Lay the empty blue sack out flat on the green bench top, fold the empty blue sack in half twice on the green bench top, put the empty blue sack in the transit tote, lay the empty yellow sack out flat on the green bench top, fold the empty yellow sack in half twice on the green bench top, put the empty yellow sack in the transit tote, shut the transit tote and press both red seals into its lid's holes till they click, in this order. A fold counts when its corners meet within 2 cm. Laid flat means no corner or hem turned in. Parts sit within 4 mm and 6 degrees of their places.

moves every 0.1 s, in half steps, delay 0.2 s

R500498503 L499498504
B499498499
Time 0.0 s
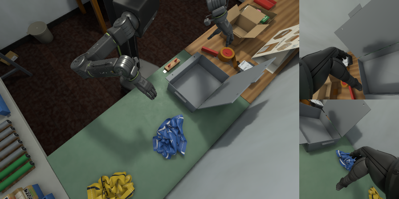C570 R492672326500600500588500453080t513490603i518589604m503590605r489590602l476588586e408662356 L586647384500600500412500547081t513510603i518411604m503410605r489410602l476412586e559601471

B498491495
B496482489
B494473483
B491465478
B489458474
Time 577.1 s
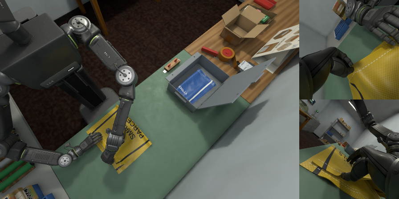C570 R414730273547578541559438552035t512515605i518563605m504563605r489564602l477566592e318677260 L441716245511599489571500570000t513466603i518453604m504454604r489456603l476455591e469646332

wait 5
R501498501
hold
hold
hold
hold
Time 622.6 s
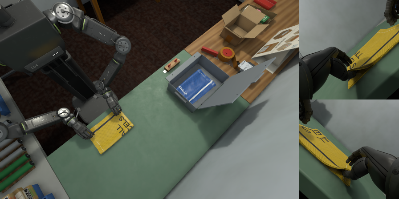C570 R402732278545582464564443449024t512521604i518558606m503558605r490558602l477559592e315666272 L439732312530582451457557570024t513479604i517443605m504443605r490442602l476441592e456668399

R468500536e459532519 L468500536e487526540
R464498537e455532521 L464500540e484530548
R464492537503500503500e455524518 L465492539504500501500e487524548
R467480535506500508500e455514512 L468480536509500506500e491514547
R475458529513500518500e466488495 L475456529519500512500e504494542
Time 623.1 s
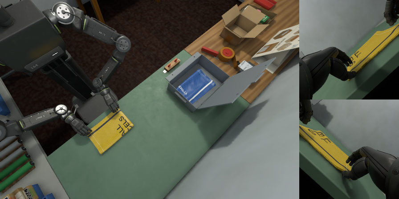C570 R397732284545582465564443449024t512521605i518558606m503558605r490558602l477560592e309670274 L434732318530582451457557570024t513479604i517443605m504443605r490442602l476441592e455671404

R482440522519500524500e478468482 L482440519526500517500
R490446513516500521500 L489446512523500514500
hold
hold
hold
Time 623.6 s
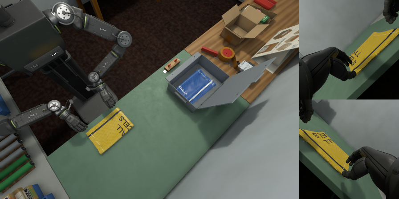C570 R393724289534590472570456444024t512521605i518558606m503558605r490558602l477560592e303668274 L429724323523590462453544576024t513479604i517443605m504443605r490442602l476441592e456670411

hold
hold
R500500500504500504500t500495500i500505500m500505500r500505500l500505500 L500502500504500504500t500505500i500494500m500494500r500494500l501494500
R504502499507500510500t500489500i500511500m500511500r500510500l500510500 L501504496510500507500t500511500i500489500m500488500r500490500l501489500
R506504497510500513500t500484500i500516500m500514500r500514500l501513500 L503504494514500508500t500516500i500484500m500484500r500486500l500487500
R507504496512500514500t500482500i500517500m500516500r500517500l501513499 L503504491516500510500t500518500i500483500m500484500r500486500l500486498
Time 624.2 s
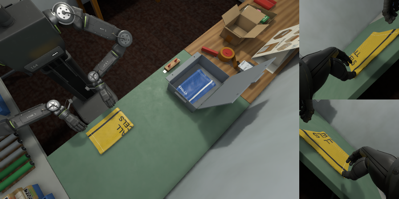C570 R392723289532591474571458443028t512519605i518560606m503560605r490560602l477562592e303667273 L429723323522591465453542578029t512481604i517440605m504440605r490439602l477438592e457669411

R507504496512500514500t500483500i500518500m500518500r500517500l500513497 L504504493516500510500t500518500i500482500m500482500r500485500l500487496
R506504497512500514500t500487500i500511500m500514500l499510496 L504504493516500510500t500513500r500488499l500490497
R506506497509500514500i500506499r500508499l499507497 L504504493514500508500r500490499
R506506497509500514500l499505497 L503504491514500508500l500498499
R507506496510500515500 L501506493513500510500r500497500l500498499
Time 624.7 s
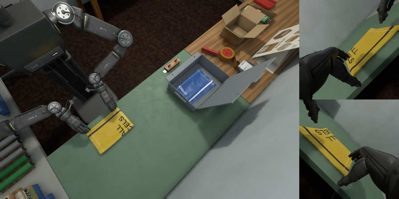C570 R394725288524595481574470440077t512495605i518585606m503584606r490583603l477581589e305665272 L430725322516595474450530581078t512506605i517415605m504415606r490418602l477418589e458667408

R507506496512500514500r500501500 L501506493514500511500
R507504496512500514500 L504504493516500510500
R506504497512500514500 L504504493516500510500
R506506497512500514500 L504504493516500510500
R507506496512500514500e521484493 L504506493514500508500
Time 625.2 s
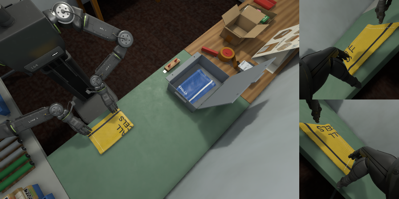C570 R395726287514598488577482439078t512493604i518582606m503586605r489586602l477583589e308663271 L431726320510598484449518584080t512507604i517414605m504414605r490414602l476415587e458666405

R507504496510500513500 L501506493514500508500
R507504496510500513500 L503506494514500508500
R506506497509500514500 L503506494516500510500
R506506497510500515500 L503506494516500510500
R504506496510500515500 L503506494516500510500e505486477
